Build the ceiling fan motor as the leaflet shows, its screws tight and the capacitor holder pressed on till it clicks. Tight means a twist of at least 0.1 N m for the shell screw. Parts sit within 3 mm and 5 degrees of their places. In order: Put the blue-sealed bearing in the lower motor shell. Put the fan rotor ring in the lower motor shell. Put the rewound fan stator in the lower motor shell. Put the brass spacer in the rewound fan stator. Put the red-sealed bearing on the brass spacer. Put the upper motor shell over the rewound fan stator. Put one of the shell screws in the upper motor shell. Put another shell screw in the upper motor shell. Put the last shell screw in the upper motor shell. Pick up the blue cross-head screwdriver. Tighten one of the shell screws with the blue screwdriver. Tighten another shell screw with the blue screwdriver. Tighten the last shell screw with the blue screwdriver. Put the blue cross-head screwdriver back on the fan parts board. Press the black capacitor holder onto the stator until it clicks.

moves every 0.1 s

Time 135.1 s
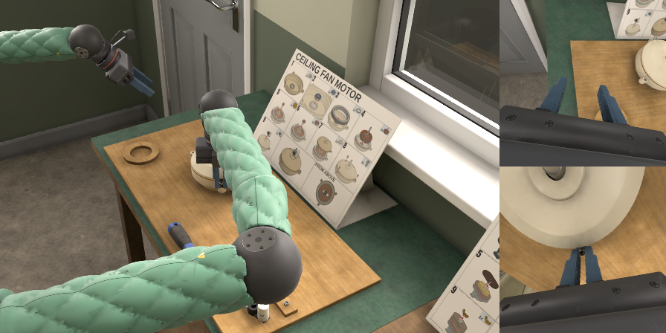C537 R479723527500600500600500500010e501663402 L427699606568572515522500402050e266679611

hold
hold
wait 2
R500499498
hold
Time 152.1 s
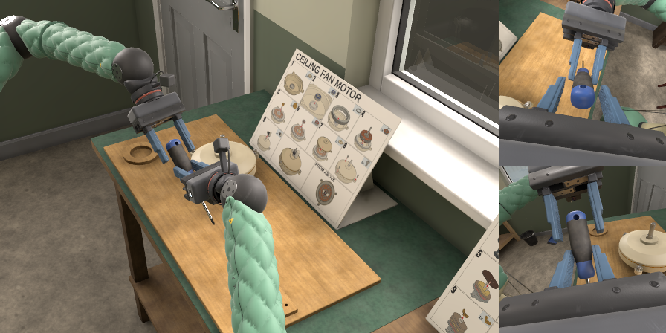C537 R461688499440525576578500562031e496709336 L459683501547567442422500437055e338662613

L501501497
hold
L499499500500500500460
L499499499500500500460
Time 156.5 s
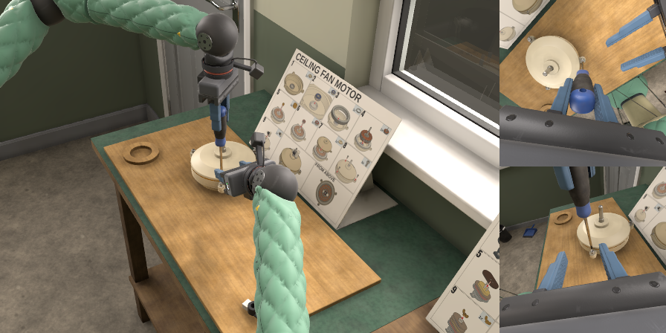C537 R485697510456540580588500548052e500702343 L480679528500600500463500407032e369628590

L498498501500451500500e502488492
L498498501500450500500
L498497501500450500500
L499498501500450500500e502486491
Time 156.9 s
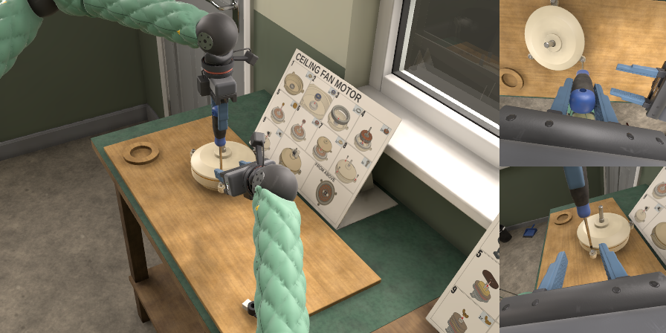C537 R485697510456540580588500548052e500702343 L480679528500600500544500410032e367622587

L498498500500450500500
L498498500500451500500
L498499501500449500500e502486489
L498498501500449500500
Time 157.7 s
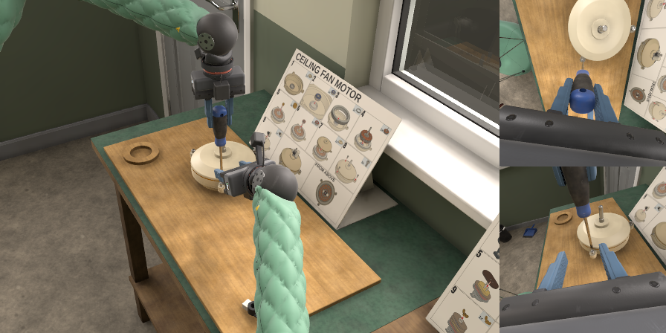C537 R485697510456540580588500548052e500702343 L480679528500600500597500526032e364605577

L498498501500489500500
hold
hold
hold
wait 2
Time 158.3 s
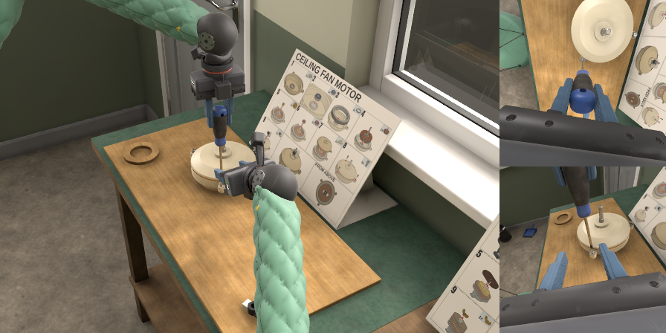C537 R485697510456540580588500548052e500702343 L479679528499600500594501535032e363604576

hold
hold
L498503500
L497508500
L498509500
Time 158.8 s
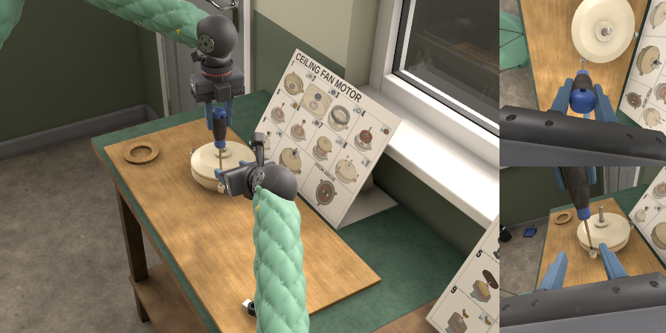C537 R485697510456540580588500548052e500702343 L479681528499600500594501535032e364605577

L499506501
L499503501
hold
L498500500500500500500
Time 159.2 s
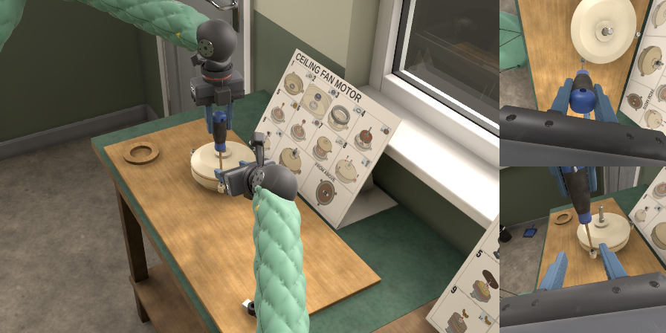C537 R485697510456540580588500548052e500702343 L479682528500600500594500535032e364605577

hold
L498500501500504500500
L499500501500522500500
L499501501500542500500e511521511
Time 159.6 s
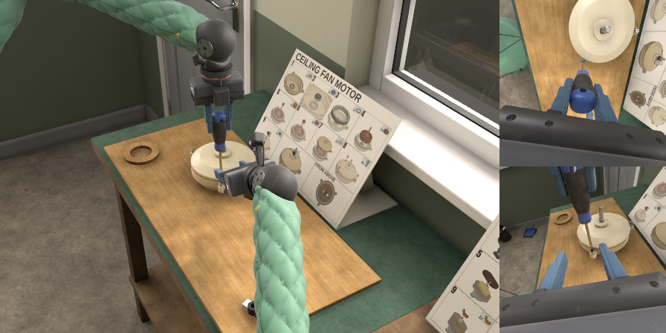C537 R485697510456540580588500548052e500702343 L479682528500600500598500522032e364607579

L499501501500552500500
L499500501499555500500
L500500501499554500500e512527512
L500501500500554500500
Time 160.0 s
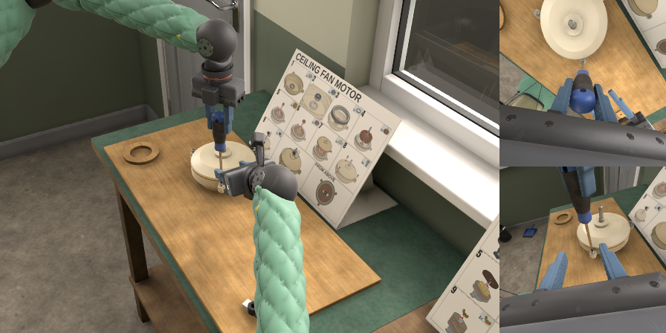C537 R485697510456541580588500548052e500702343 L480682528500600500584500446032e366616584

L499501500500554500500
L499501500500553500500e510524509
L499501501499554500500
L499501500499555500500e510523507
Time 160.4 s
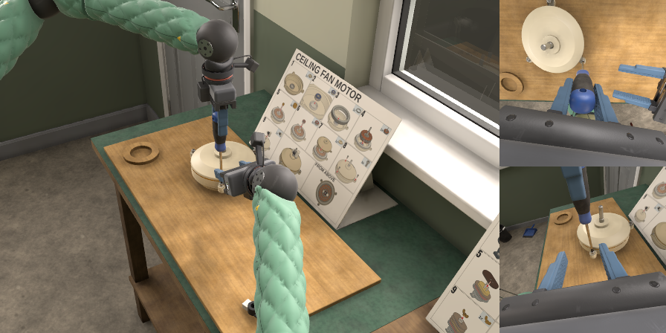C537 R485697510456540580588500548052e500702343 L480682528500600500521500402032e368624588

L499501500500555500500
L499501499500554500500
R499498500 L498500500500555500500e510522506
L498500500499555500500
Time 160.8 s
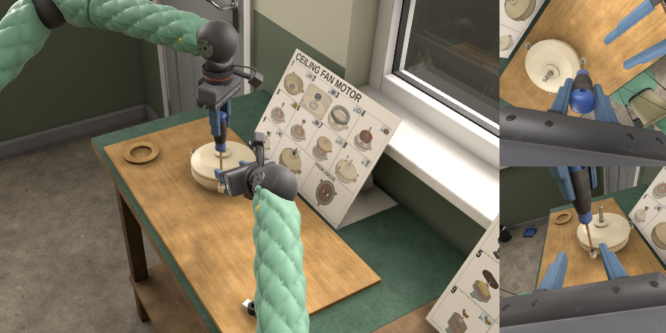C537 R485697510456540580588500548052e500702343 L480682528500600501444500417032e370631591

L498500500499555500500e509520504
L498500500500554500500
L498501500500554500500
L498501500499554500500e509519503
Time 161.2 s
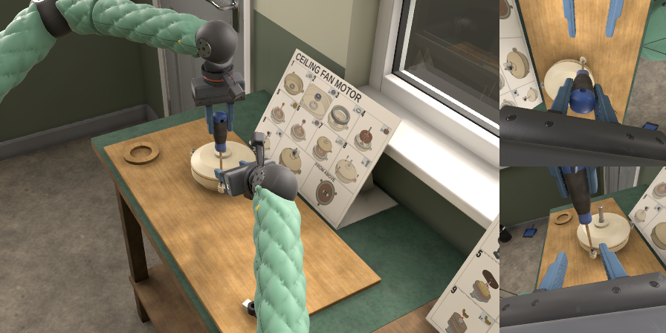C537 R485697510456540580588500548052e500702343 L480682527500600501401500484032e372638593

L498500500499554500500
L497500500500555500500
L497500500499554500500e507519503
L498501501499555500500
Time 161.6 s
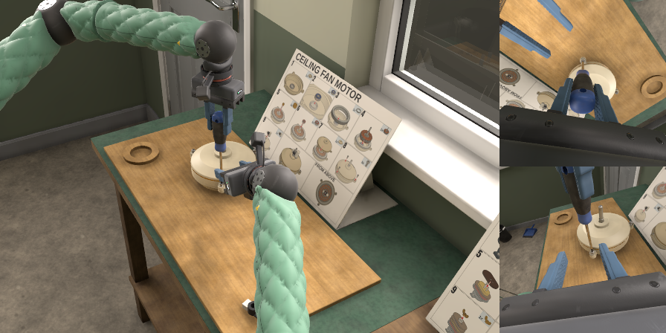C537 R485697510456540580588500548052e500702343 L479683527500600500414500550032e373644594

L498501500500555500500e508517501
L498501500500555500500
L498501501500554500500
L498500501500550500500e507515501
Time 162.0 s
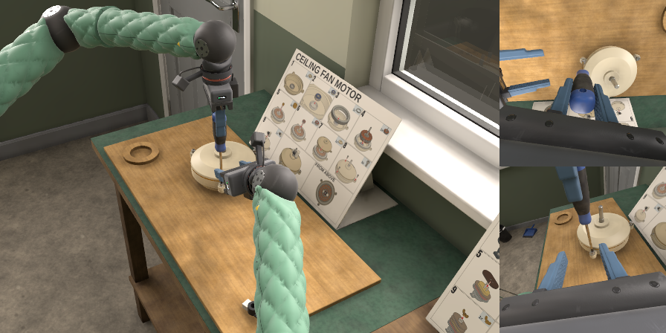C537 R485697510456540580588500548052e500702343 L479683527500600500486500599032e375650595

L498500501500533500500
hold
hold
hold
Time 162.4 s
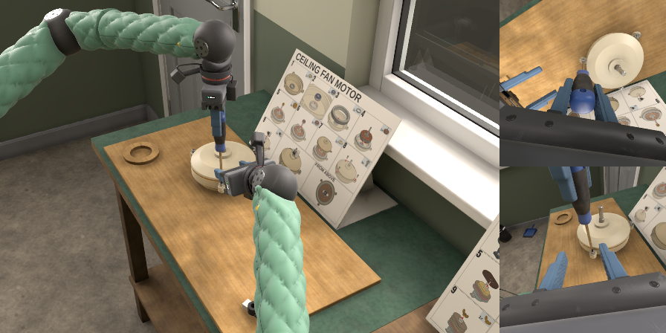C537 R485697510456540580588500548052e500702343 L479683528500600500515500599032e375651596

L499498500500498501500
L499497500500493500500
L498496500500475500500
L498496500500456500500e501492497
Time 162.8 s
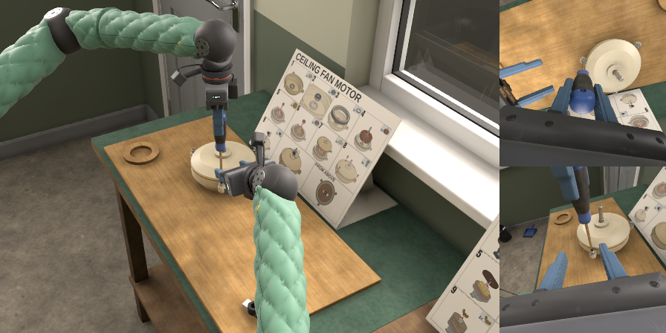C537 R485697510456540580588500548052e500702343 L479682528500600500489500599032e375650596

L499497499500447500500e501489496
L499498499500446500500
L499499500500446500500
L500499501500445500500e500490496
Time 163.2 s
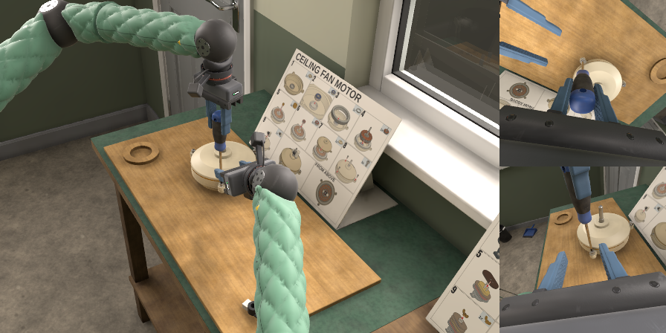C537 R485697510456540580588500548052e500702343 L479682527500600500421500561032e374645595

L499498501500446499500
L499498500500446499500
L499498500500446500500e501489495
L499498501500445500500
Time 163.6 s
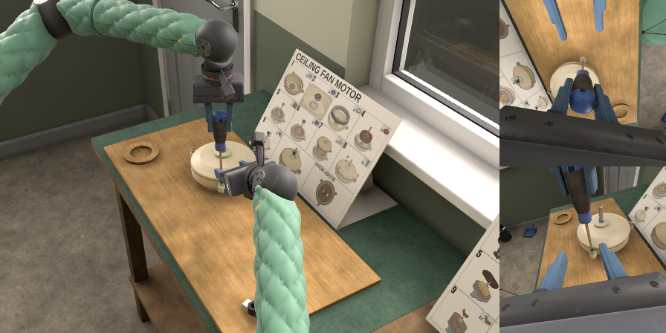C537 R485697510456540580588500548052e500702343 L480682527500600500400500495032e372639593

L499498501500446500500
L499499501500446500500e502489494
L499498501500445499500
L498498501500445499500
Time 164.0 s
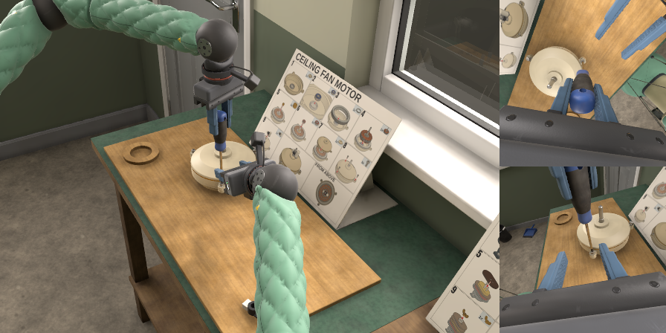C537 R485697510456540580588500548052e500702343 L480682528500600500443500418032e370632591

L498498501500445500500e501487493
L499498501500446500500
L498498501500446500500e501485491
L498499501500445500500
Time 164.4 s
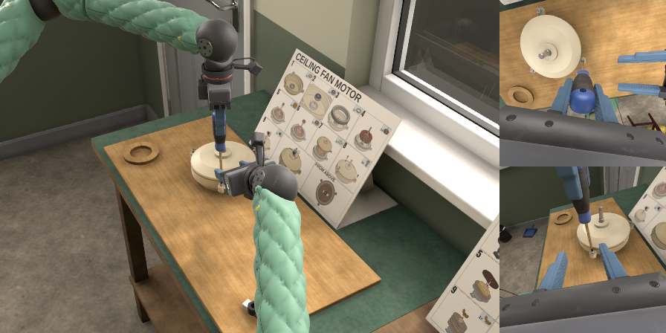C537 R485697510456540580588500548052e500702343 L480682528500600500510500401032e368625588

L498498500500445500500
L498498500501445500500e503484489
L498498500500446500500
L498498500500446500500e502483488
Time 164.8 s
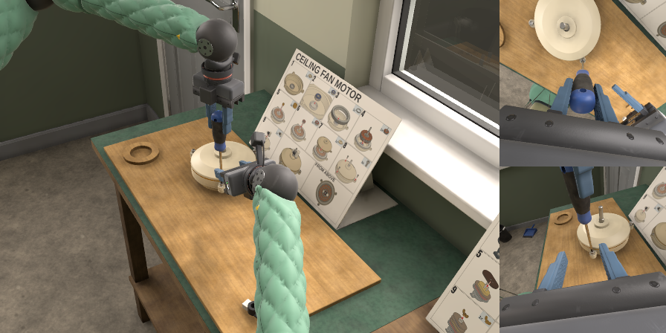C537 R485697510456540580588500548052e500702343 L480682528500600500586500448032e366617585

L498498501500447500500
L498499500500450500500
L498501500500468500500
L498502500500492500500
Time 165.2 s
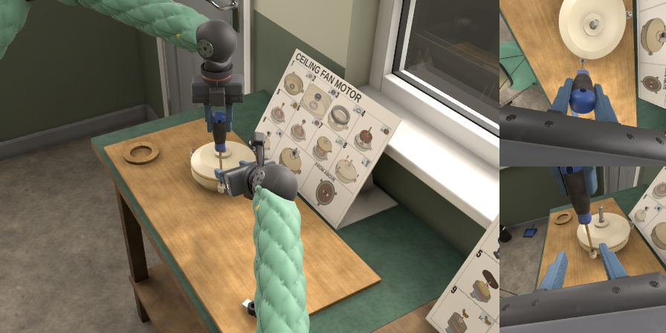C537 R485697510456540580588500548052e500702343 L479683528500600500600500503032e365609580

L499501501500521500500e509513504
L499501501500544500500
L499501501499554500500
L499501501499556500500e511526511
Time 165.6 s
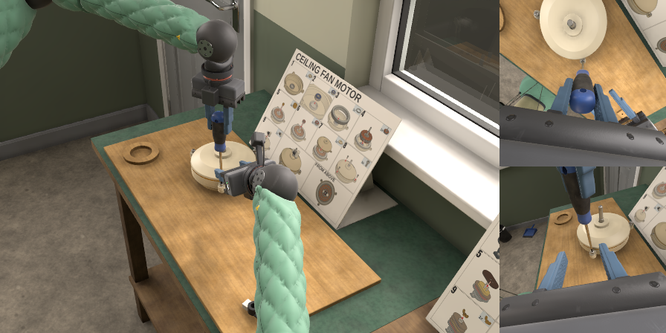C537 R485697510456541580588500548052e500702343 L480683528500600500583500444032e366615584

L499501500500558500500
L499501500500557500500
L499501500499557500500e512526509
L499501501499557500500
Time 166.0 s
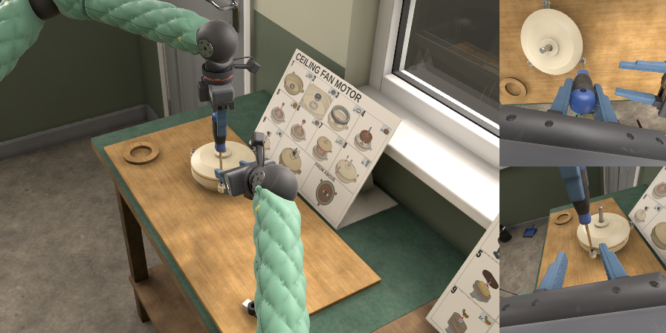C537 R485697510456540580588500548052e500702343 L480683528500600500514500401032e368624588

L499501500500556500500
L499501500500556500500e510523506
L499501500499557500500
L498501500499556500500e509522506
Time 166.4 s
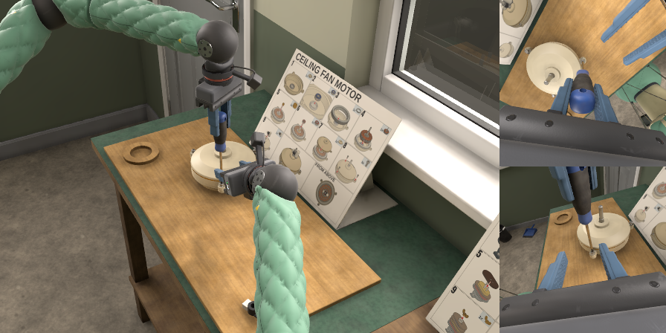C537 R485697510456540580588500548052e500702343 L480683528500600501445500416032e370631591

L498501500499558500500
L498501500499557500500e508521505
L498501500499557500500
L498501500499557500500
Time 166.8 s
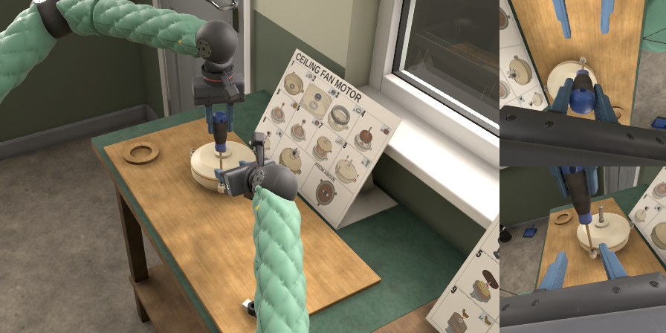C537 R485697510456540580588500548052e500702343 L480683527500600501400500495032e372638593

L498501500499557500500e508520503
L498501500499558500500
L498501500499556500500
L498501500499556500500e507519503
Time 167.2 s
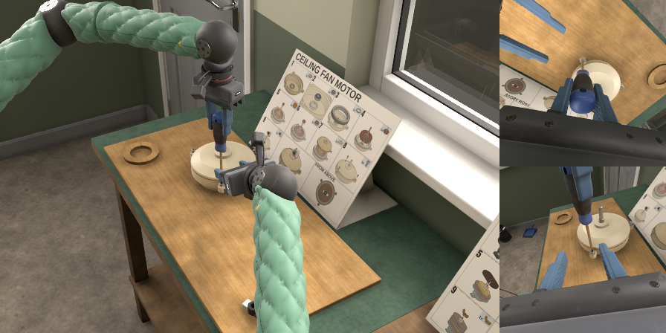C537 R485697510456540580588500548052e500702343 L480683527500600500422500563032e374645594

L498501501499557500500
L498501501499556500500e507518502
L498501501500557500500
L498501500500554500500
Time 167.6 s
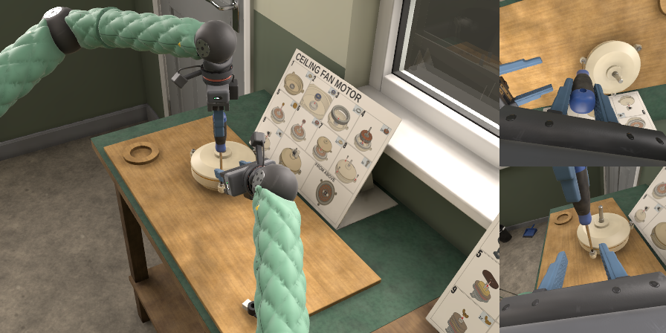C537 R485697510456540580588500548052e500702343 L479683528500600500504500600032e375650595

L498501500500534500500e506512500
L498501501499513500500
hold
hold
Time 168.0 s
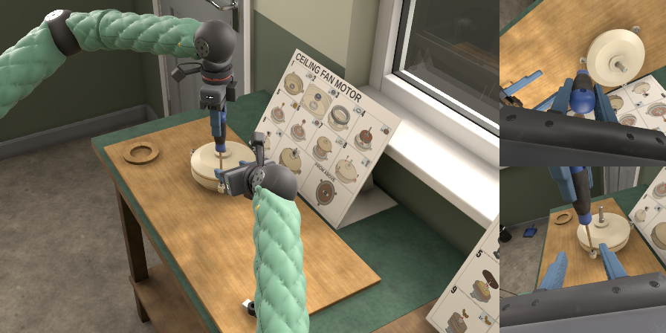C537 R485697510456541580588500548052e500702343 L479683528500600500524500597032e375652596

L499499500500498500500
L499497500500493500500
L499496499500475500500
L498496499500457500500e501492497
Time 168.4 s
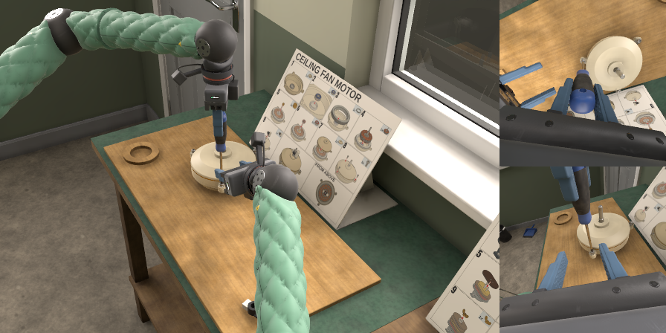C537 R485697510456540580588500548052e500702343 L479682528500600500506500600032e375651595

L498497500500448500500e500490497
L499498500500446499500
L499498500500446499500e501492497
L499499500500445500500
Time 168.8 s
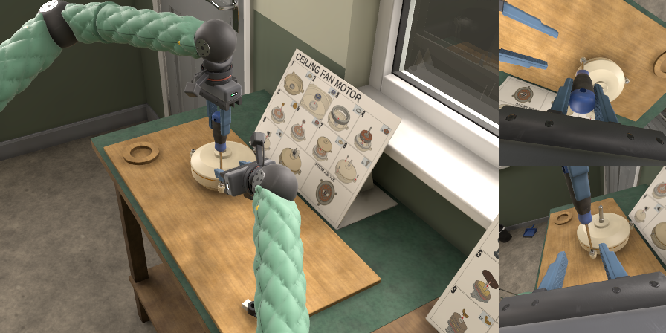C537 R485697510456540580588500548052e500702343 L479682527500600500426500568032e374645595

L499498501500446500500e501491496
L499499501500446500500
L499498500500446499500e500488495
L499498500500445499500
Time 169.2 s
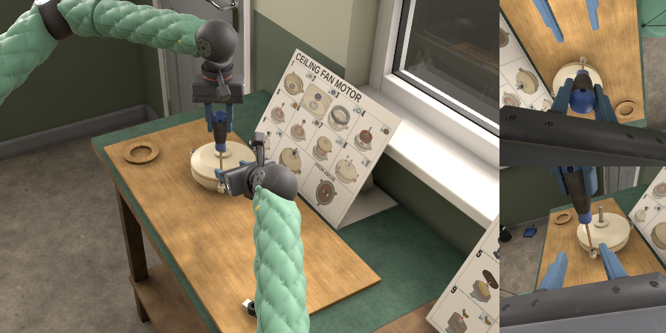C537 R485697510456540580588500548052e500702343 L480682527500600500400500493032e372639593

L499498501500445500500
L499499501500446500500e502489494
L499498501500445500500
L498497501500446499500
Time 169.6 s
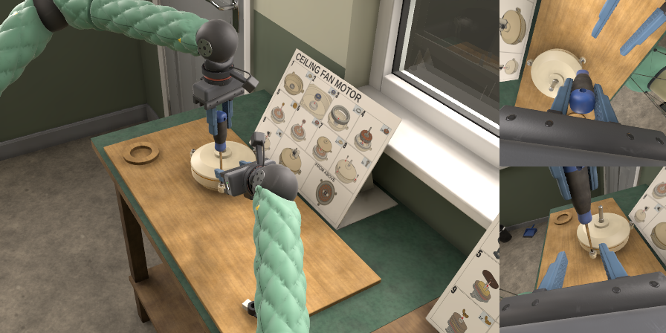C537 R485697510456540580588500548052e500702343 L480682528500600500436500423032e371633591

L498498501500445499500e500486493
L498498501500445500500
L498498501500446500500
L499499501500445500500e502487492
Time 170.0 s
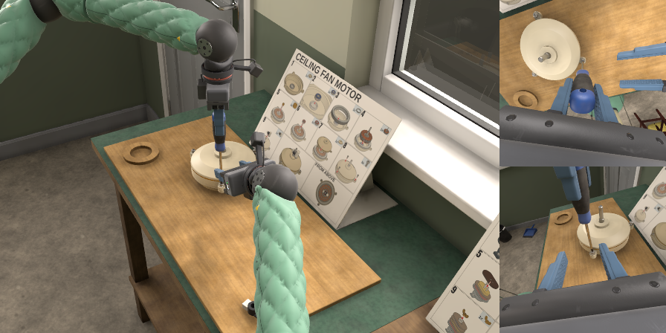C537 R485697510456540580588500548052e500702343 L480682528500600500512500401032e368626589

L498498501500446500500
L498498500500445500500
L498498500500446500500e502485489
L498498500500445500500
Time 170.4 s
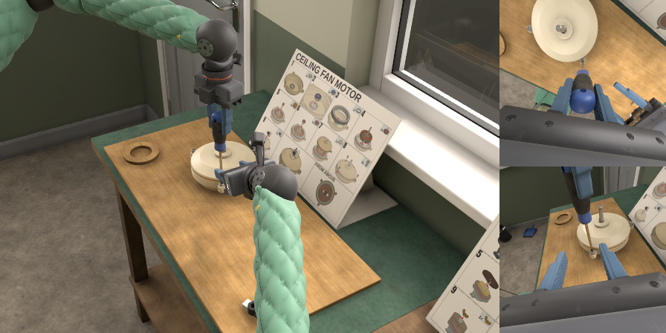C537 R485697510456540580588500548052e500702343 L480682528500600500574500433032e366618585

L498498500500446500500
L498499501500450500500e503484487
L498501501500468500500
L498502500500491500500
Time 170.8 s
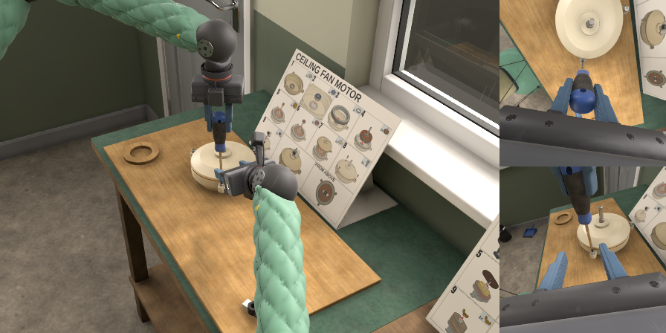C537 R485697510456540580588500548052e500702343 L479683528500600500600500494032e365610581

L499502500500521500500
L499501501500544500500
L499501501500555500500
L499501501500557500500e511526511
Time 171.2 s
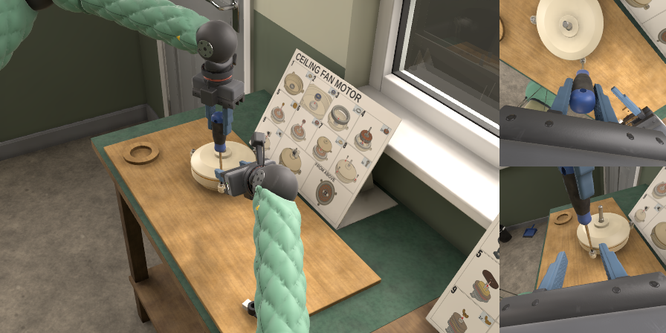C537 R485697510456541580588500548052e500702343 L480683528500600500578500437032e366616584

L499501500500557500500
L499501500500557500500
L499501501499556500500e511525508
L499501501499557500500
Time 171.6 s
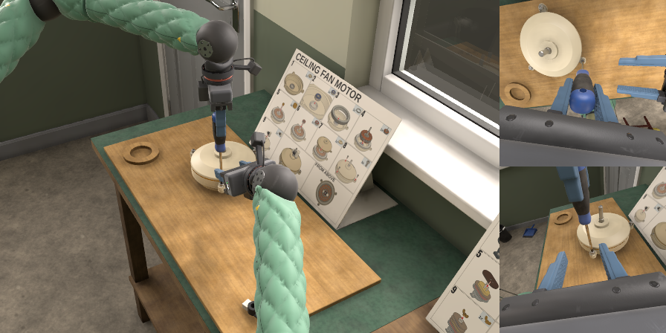C537 R485697510456541580588500548052e500702343 L480683528500600500505500400032e368625588

L499501500500557500500
L499501500500556500500e510522506
L499501500499557500500
L498501500499557500500e508521505
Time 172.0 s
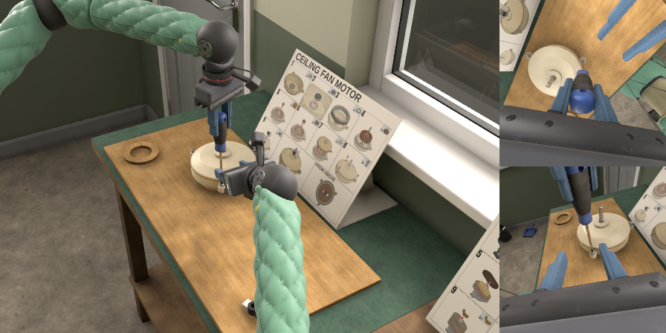C537 R485697510456540580588500548052e500702343 L480683528499600501438500422032e371632591

L498501500499557500500
L498501500499557500500
L498501500499557500500e509521504
L498501500499558500500
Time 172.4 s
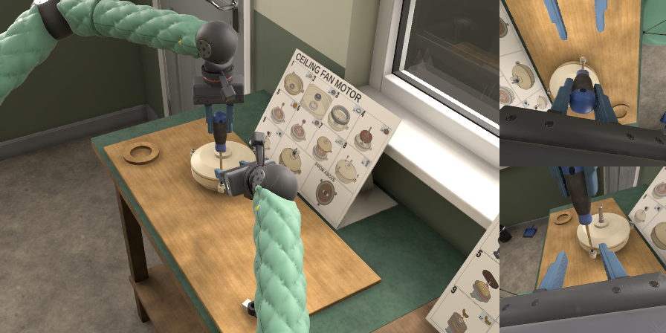C537 R485697510456540580588500548052e500702343 L480683527500600500400500503032e372639593

L498501500499556500500
L498501500499558500500e508520503
L498501501499558500500
L498501500499557500500
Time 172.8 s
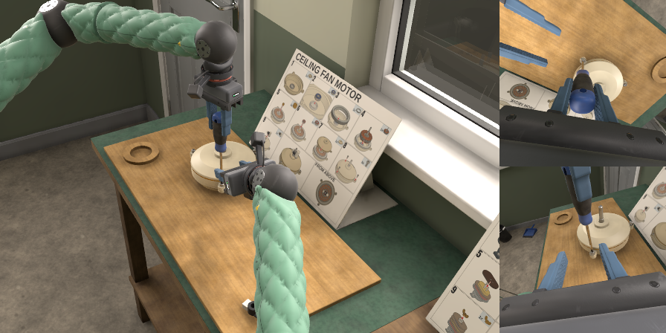C537 R485697510456540580588500548052e500702343 L480683527500600500435500576032e374645595

L498501500500556500500e507518502
L498501500500557500500
L498501501499558500500e507517501
L498501501499554500500
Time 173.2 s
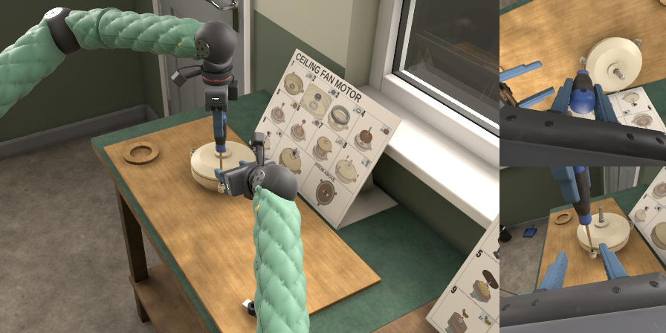C537 R485697510456540580588500548052e500702343 L479683528500600500512500599032e375650595

L498501501500534500500
L498501500500513500500
hold
hold
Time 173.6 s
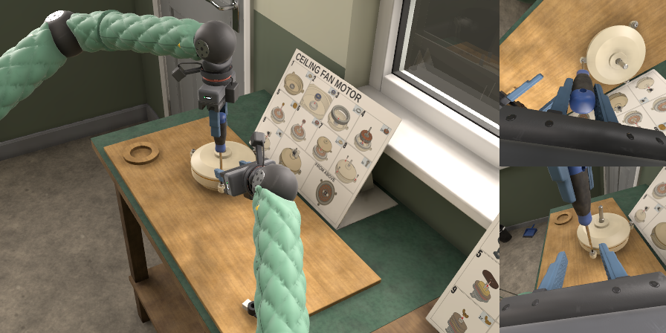C537 R485697510456540580588500548052e500702343 L479683528500600500532500595032e376652596

L499499500500499500500
L499497500500493500500
L499496500500475500500e502496498
L498496500500457500500e500492498
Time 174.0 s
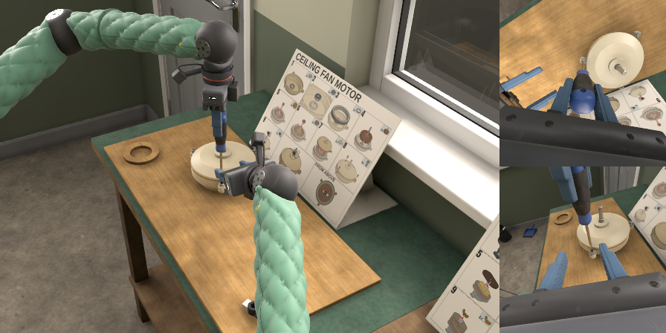C537 R485697510456540580588500548052e500702343 L480683528500600500516500599032e376651595

L498497500500447499500e499491498
L499499500500446499500
L499498501499446500500
L499499500499446500500e501491496
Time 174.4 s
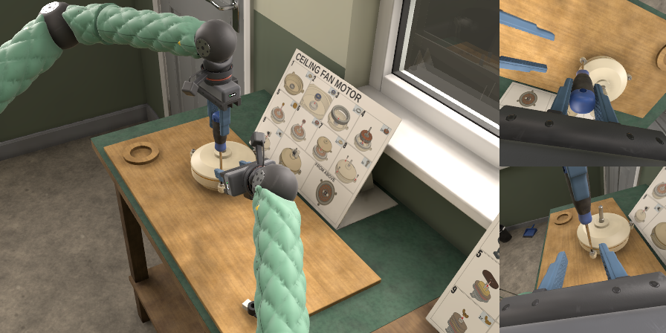C537 R485697510456540580588500548052e500702343 L479682528500600500433500574032e374646595

L499499500500446500500
L499497500500445500500
L499498501500445500500e501490496
L499498501500445499500
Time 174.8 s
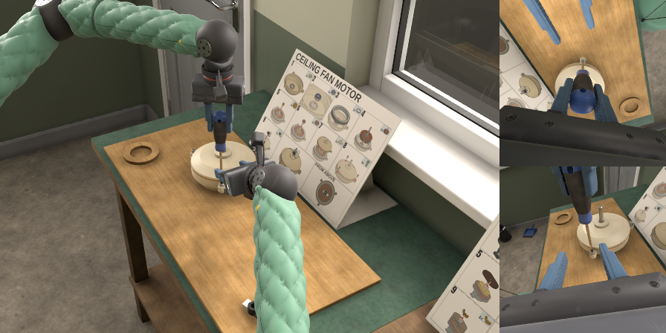C537 R485697510456540580588500548052e500702343 L480682528500600500401500513032e372640594

L499498500500445499500e501489495
L499498500500445500500
L498498501500446500500e501488494
L499498501500445500500
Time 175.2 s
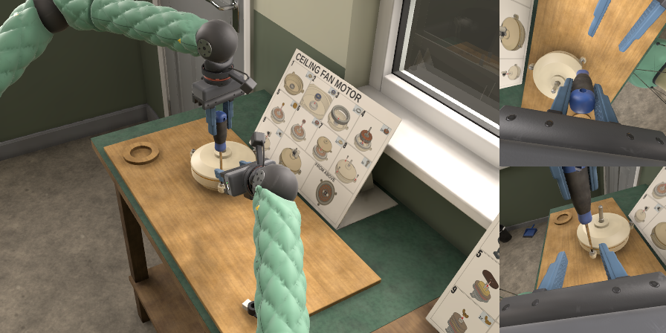C537 R485697510456540580588500548052e500702343 L480682528500600500430500429032e371634592

L498498501500445500500e501487493
L498499501500446500500
L498498501500446499500
L498498501500446500500e501486492
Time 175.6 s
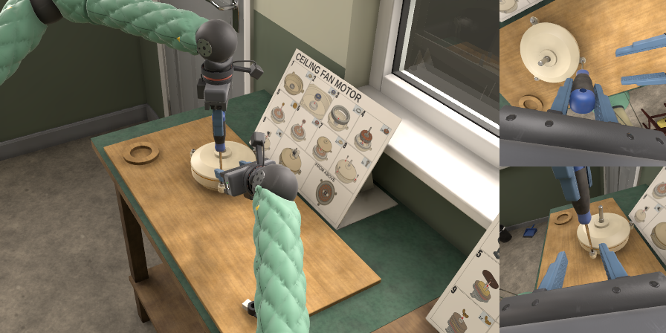C537 R485697510456540580588500548052e500702343 L480682528500600500492500400032e369627590

L498498501500445500500
L498498500500445500500
L498499500500445500500e503485489
L499499500500445500500
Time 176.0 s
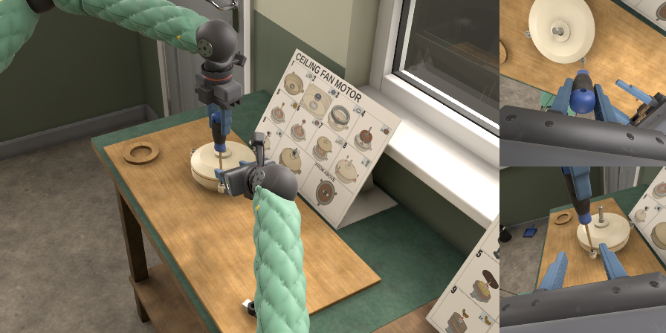C537 R485697510456540580588500548052e500702343 L480683528500600500575500434032e367619586

L498498500500446500500
L498498500500449500500e503484487
L498500500500468500500
L499502500500492500500
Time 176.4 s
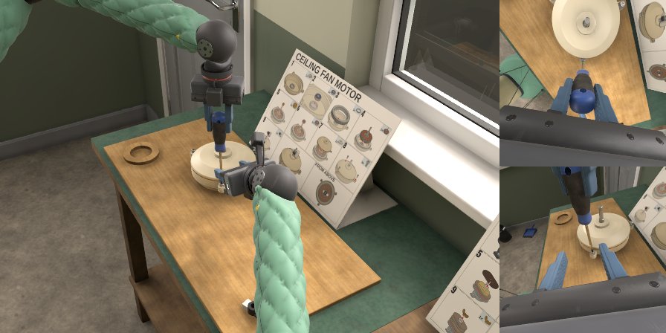C537 R485697510456540580588500548052e500702343 L479683528500600500599500485032e365611581

L499502500500521500500
L499501501500543500500
L499501501500554500500e511527512
L499501501499557500500
